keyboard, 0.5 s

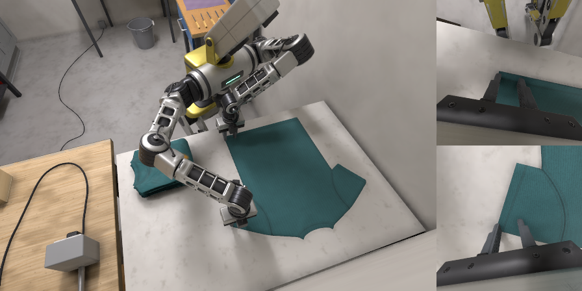R 43 840 243, 0 100 0, 96 0 29, 34. L 27 841 617, 0 100 0, 96 0 29, 34. Base. Camera 856, -2 83 56, 100 3 0

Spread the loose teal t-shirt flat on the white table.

R> f4 L> f3
